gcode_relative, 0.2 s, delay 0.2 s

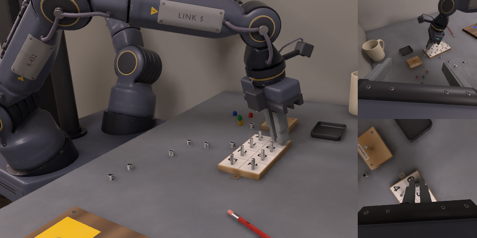R 564 85 32, 10 24 -97, 92 -38 0, 9. L 358 240 215, 81 -34 -47, -43 -90 -10, 110. Camera 858 -542 318, -62 71 -34, 76 64 -6

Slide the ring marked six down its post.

T1 G91 G1 X0.0 Y0.0 Z0.0 A0.0 B0.0 C0.0 S21.9
